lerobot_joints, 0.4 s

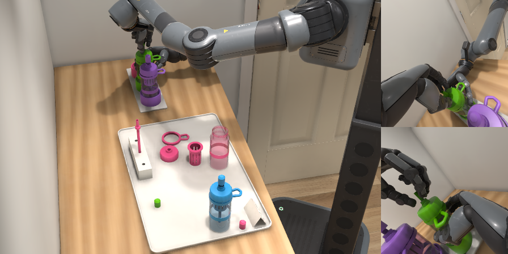R joints 22 12 -36 73 39 -6 64, 669 40 89, 25 94 -26, 97 -26 0, 50, tips 17 11 124, 26 77 125, 6 79 125, -14 43 56. L joints 66 37 -57 67 105 -62 -53, 665 45 181, 2 -8 -100, -10 99 -8, 22, tips 17 -28 123, 25 -66 124, 6 -66 125, -13 -40 66. Torso joints 770. Camera -85 1511 1183, 28 -72 -64, -93 -37 0
{"right_j1.pos": 22.1, "right_j2.pos": 11.9, "right_j3.pos": -36.1, "right_j4.pos": 72.6, "right_j5.pos": 39.3, "right_j6.pos": -5.5, "right_j7.pos": 64.2, "right_grip.pos": 52, "right_thumb_x.pos": 16.8, "right_thumb_y.pos": 11.3, "right_thumb_z.pos": 123.6, "right_index_x.pos": 26.3, "right_index_y.pos": 77.4, "right_index_z.pos": 124.8, "right_middle_x.pos": 5.6, "right_middle_y.pos": 78.8, "right_middle_z.pos": 124.8, "right_ring_x.pos": -13.6, "right_ring_y.pos": 43.1, "right_ring_z.pos": 56.1, "left_j1.pos": 66.1, "left_j2.pos": 36.8, "left_j3.pos": -57.2, "left_j4.pos": 67.1, "left_j5.pos": 104.6, "left_j6.pos": -62.4, "left_j7.pos": -53.1, "left_grip.pos": 23, "left_thumb_x.pos": 16.7, "left_thumb_y.pos": -27.8, "left_thumb_z.pos": 123.2, "left_index_x.pos": 25.3, "left_index_y.pos": -66.3, "left_index_z.pos": 124.3, "left_middle_x.pos": 5.6, "left_middle_y.pos": -66.3, "left_middle_z.pos": 124.5, "left_ring_x.pos": -13.1, "left_ring_y.pos": -39.9, "left_ring_z.pos": 66.4, "t1.pos": 769.8}

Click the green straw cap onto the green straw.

{"right_j1.pos": 22.1, "right_j2.pos": 11.8, "right_j3.pos": -36.1, "right_j4.pos": 72.4, "right_j5.pos": 39.3, "right_j6.pos": -5.4, "right_j7.pos": 64.1, "right_grip.pos": 37, "right_thumb_x.pos": 18.7, "right_thumb_y.pos": 41.3, "right_thumb_z.pos": 117.7, "right_index_x.pos": 26.3, "right_index_y.pos": 63.4, "right_index_z.pos": 122.8, "right_middle_x.pos": 4.6, "right_middle_y.pos": 62.2, "right_middle_z.pos": 120.1, "right_ring_x.pos": -13.4, "right_ring_y.pos": 43.2, "right_ring_z.pos": 56.1, "left_j1.pos": 66.2, "left_j2.pos": 45.2, "left_j3.pos": -55.7, "left_j4.pos": 76.5, "left_j5.pos": 107.0, "left_j6.pos": -64.5, "left_j7.pos": -49.5, "left_grip.pos": 29, "left_thumb_x.pos": 16.7, "left_thumb_y.pos": -24.7, "left_thumb_z.pos": 123.2, "left_index_x.pos": 25.3, "left_index_y.pos": -69.3, "left_index_z.pos": 124.3, "left_middle_x.pos": 5.6, "left_middle_y.pos": -69.3, "left_middle_z.pos": 124.5, "left_ring_x.pos": -13.3, "left_ring_y.pos": -40.0, "left_ring_z.pos": 66.1, "t1.pos": 771.0}
